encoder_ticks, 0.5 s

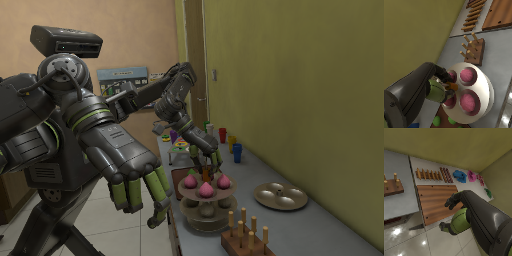R joints 113 78 -84 121 76 -94 59, 421 -363 271, 0 1 -100, 94 -34 0, 43, tips 15 17 125, 24 76 125, 6 76 125, -10 40 66, -22 39 59. L joints 115 17 -107 112 70 -77 87, 452 2 167, 2 14 -99, -99 17 0, 15, tips 15 -31 125, 24 -63 125, 6 -61 126, -10 -43 56, -22 -42 51. Torso joints 408. Base. Camera 582 -655 479, -23 94 -25, 97 23 -7
3336,2934,1096,3422,2918,974,2724,43,15,17,125,24,76,125,6,76,125,-10,40,66,-22,39,59,3354,2238,835,3327,2849,1174,3039,15,15,-31,125,24,-63,125,6,-61,126,-10,-43,56,-22,-42,51,408,0,0,2048

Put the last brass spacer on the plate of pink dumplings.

3336,2934,1095,3421,2917,975,2723,44,15,18,125,24,76,125,6,75,125,-10,40,66,-21,39,59,3353,2238,834,3326,2848,1174,3040,36,15,-21,125,24,-72,125,6,-72,126,-10,-42,59,-22,-40,54,408,0,0,2048
